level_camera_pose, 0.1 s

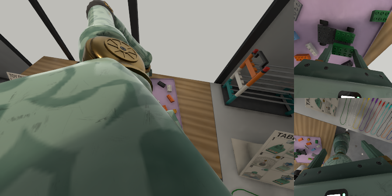R 373 165 -95, 0 100 0, 29 0 -96, 110. L -11 592 548, 1 100 0, -2 0 100, 62. Base. Head 73 55. Camera 687, 0 82 57, 100 0 0
R593541226500600500529500404110 L497648387501600500498500600062 B500500500 E500500

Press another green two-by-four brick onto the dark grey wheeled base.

L497650387501600500499500600051
